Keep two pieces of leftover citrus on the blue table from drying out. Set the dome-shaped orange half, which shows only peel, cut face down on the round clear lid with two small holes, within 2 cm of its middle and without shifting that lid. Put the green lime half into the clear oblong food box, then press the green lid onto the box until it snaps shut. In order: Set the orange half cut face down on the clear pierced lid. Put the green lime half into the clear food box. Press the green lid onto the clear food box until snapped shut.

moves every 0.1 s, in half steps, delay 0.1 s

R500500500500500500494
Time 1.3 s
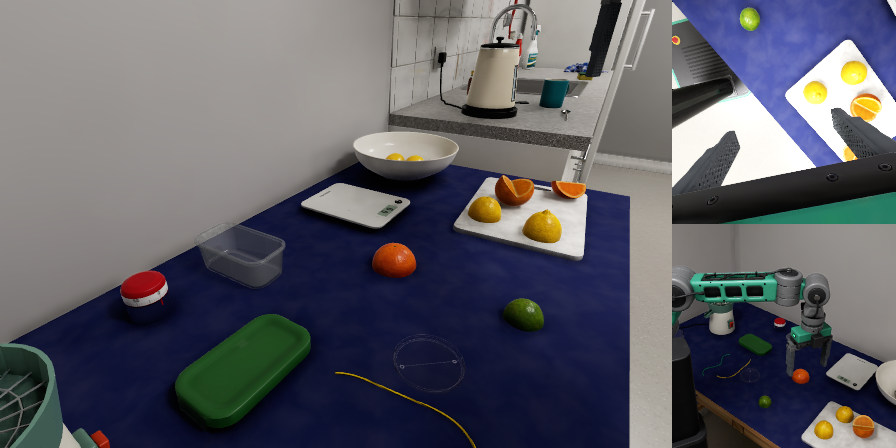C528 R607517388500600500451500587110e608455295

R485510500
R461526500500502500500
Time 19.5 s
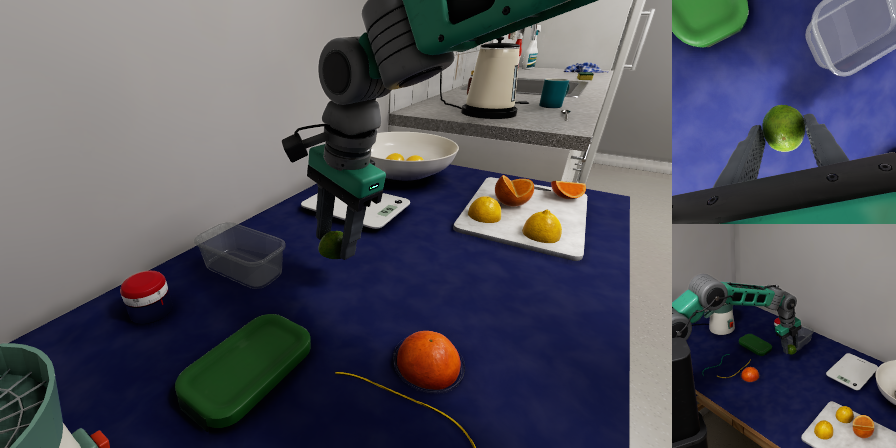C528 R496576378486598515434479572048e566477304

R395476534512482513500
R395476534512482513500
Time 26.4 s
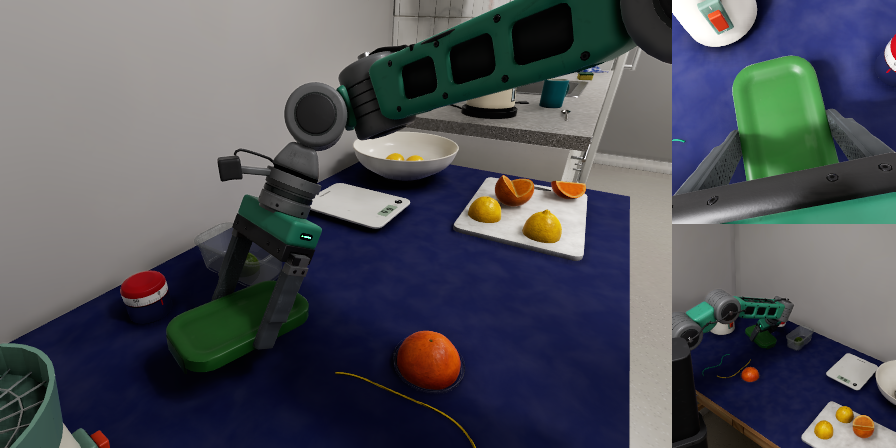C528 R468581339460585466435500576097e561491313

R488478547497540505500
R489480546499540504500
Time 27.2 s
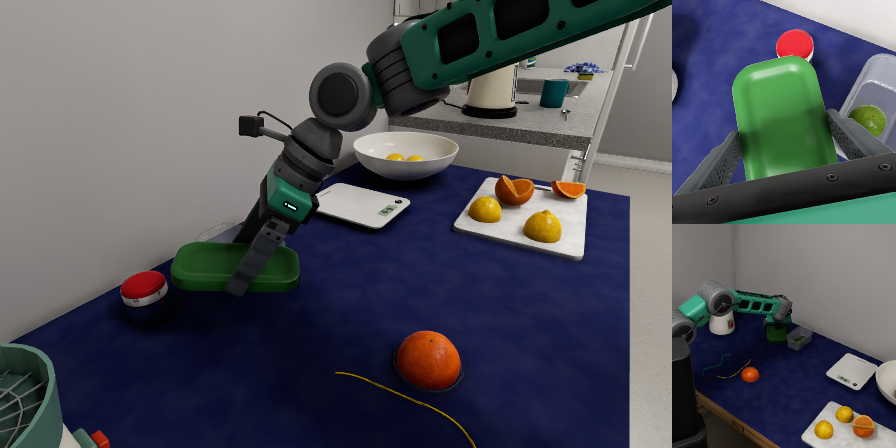C528 R464573359441580494490500600097e566481309

R490484550502540506500
R490484548502540506500
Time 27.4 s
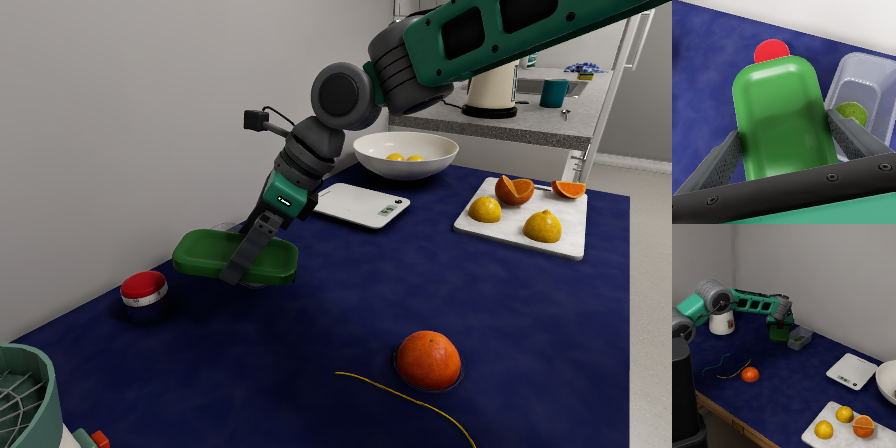C528 R463572363439580500501500600097e566480308

R490484550502540506500
R492484550502540506500
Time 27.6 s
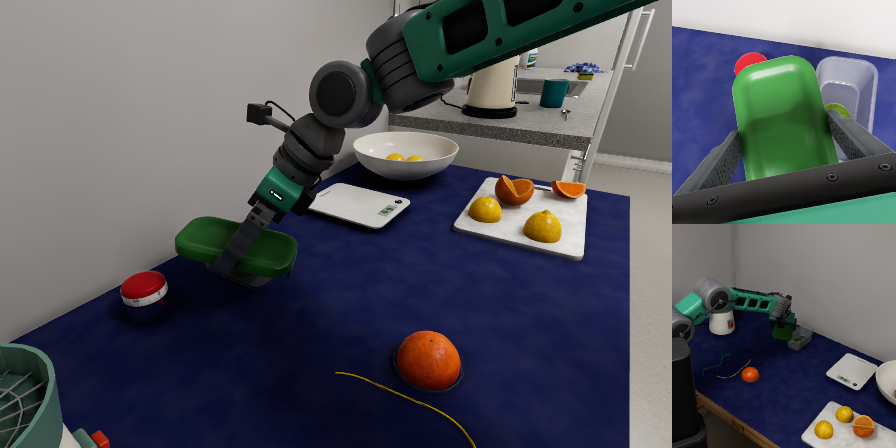C528 R462570368438578509515500599097e566479307

R494488549503540505500
R494490549503540505500
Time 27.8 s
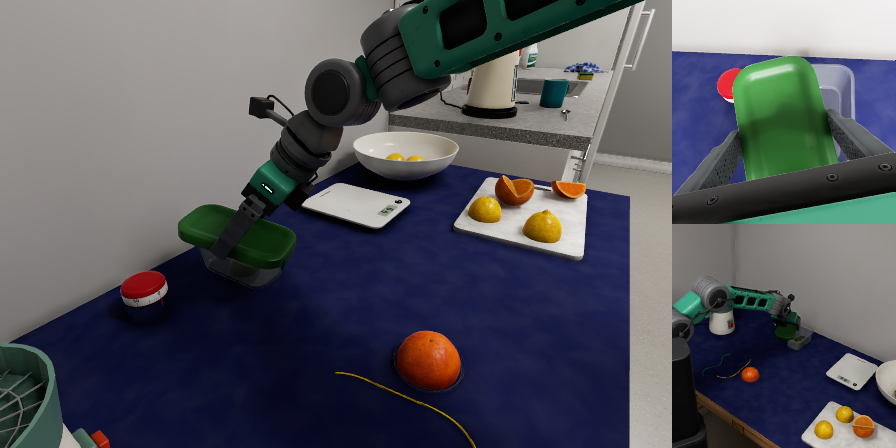C528 R461568373439577518528501596097e566478305

R493492552503536503500
R491500552503528503500
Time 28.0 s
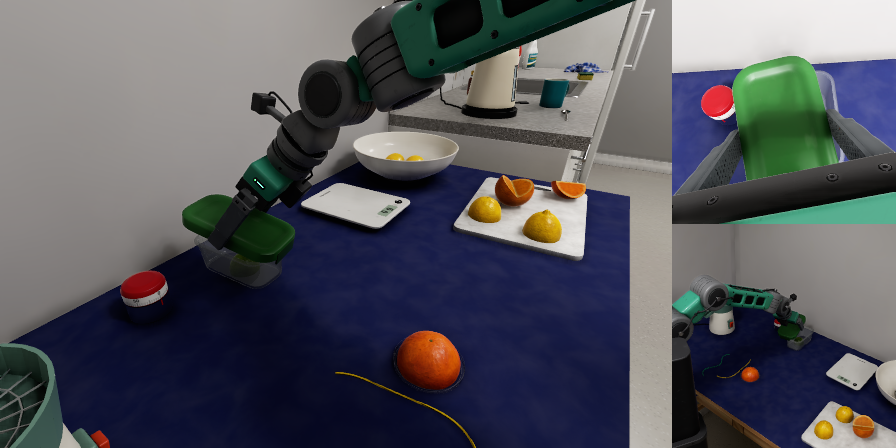C528 R460567378440576527542500591097e565478304

R494504541502518501500
R497504521
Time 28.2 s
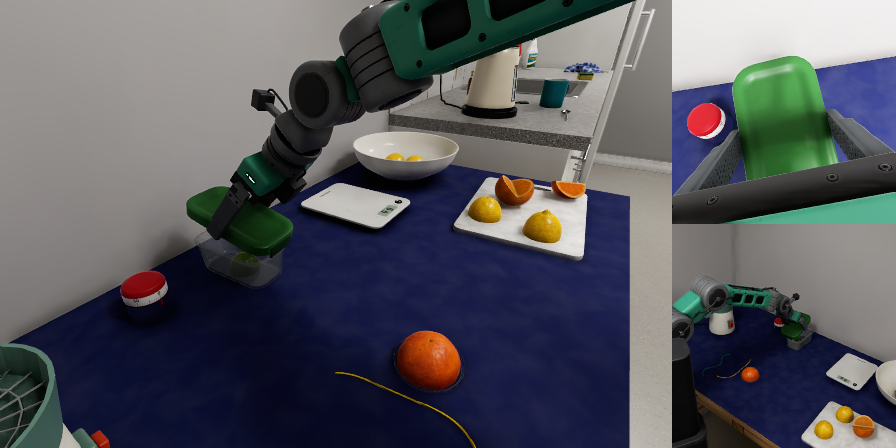C528 R460567383443575534551500586097e563480304

hold
hold
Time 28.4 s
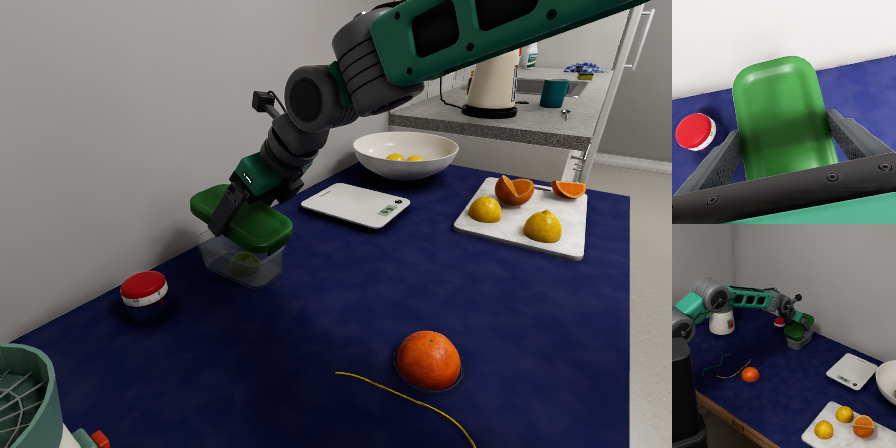C528 R459568386444575536554500584097e562481305

R499516498
R499532498
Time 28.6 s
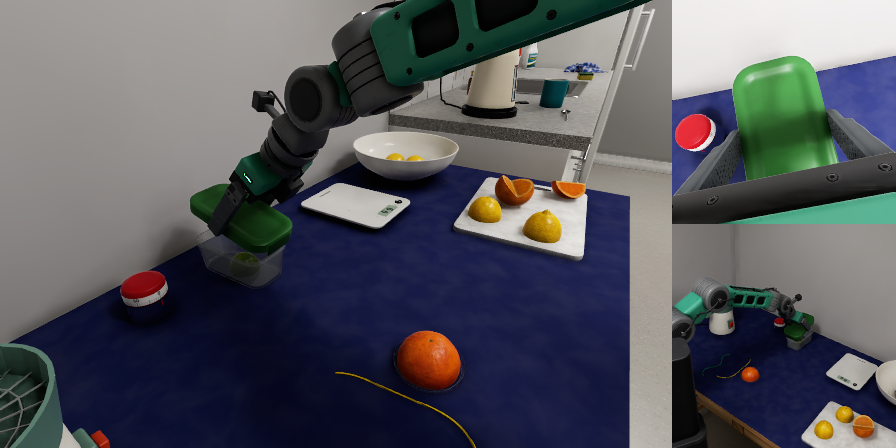C528 R459568386444574536554500584097e562481305

R498540501
R497530503
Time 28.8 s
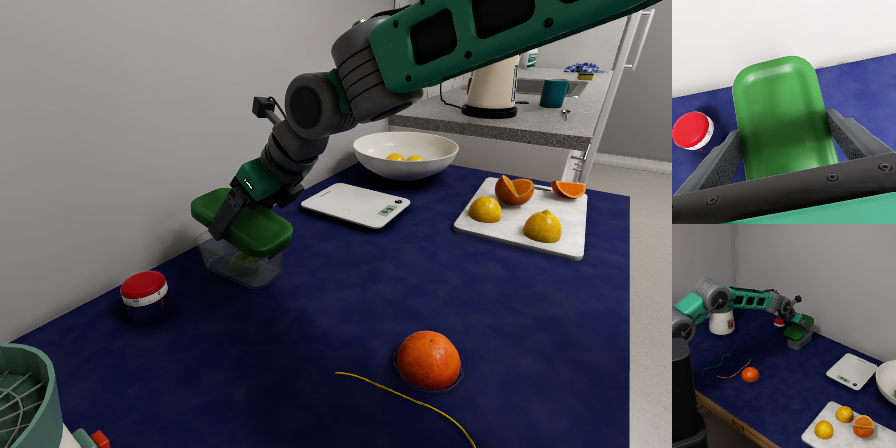C528 R459571386444575536554500584097e561482305

R491516506
R487510507498502499500
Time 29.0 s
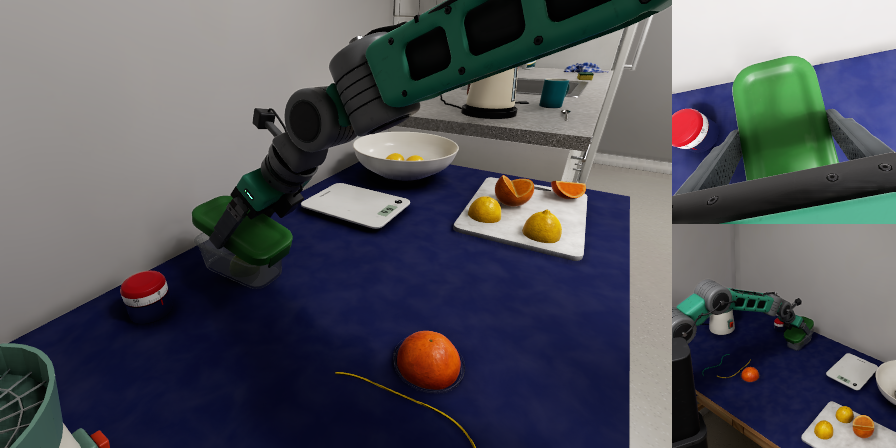C528 R459574386444574536554500584097e560484306

R486514508493502489500
R487520507486500479500
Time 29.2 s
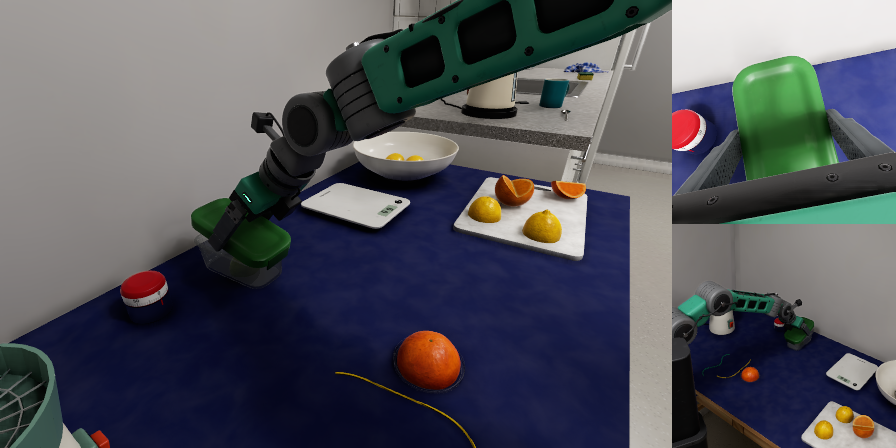C528 R458575387444575536554500584097e559486307

R491524506483500474500
R495526503483500474500
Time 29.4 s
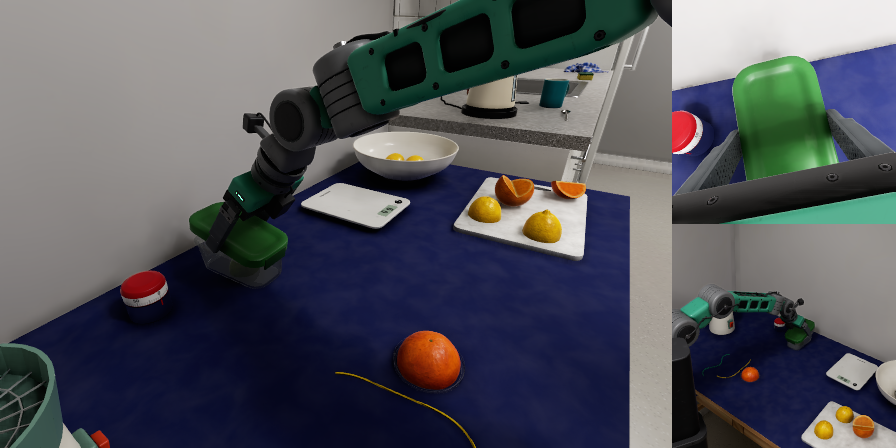C528 R456577388450580533554500584097e557491308

R496528501487500481500
R498520501493500487500
